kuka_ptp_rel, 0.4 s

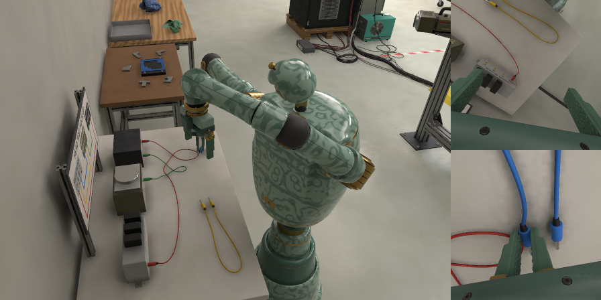R joints 21 106 -103 91 3 36 11, 78 -594 18, 20 27 -94, -82 57 -1, 14. L joints 137 -6 -98 60 -92 126 -157, 405 -71 497, 0 0 -100, 0 100 0, 110. Torso joints 399. Base. Camera 886 718 1180, -47 -64 -61, -80 59 0

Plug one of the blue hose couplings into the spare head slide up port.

R: PTP_REL {A1 -0.41, A2 0.74, A3 0.89, A4 1.25, A5 0.13, A6 -0.82, A7 1.41}
R: GRIP(0.2)
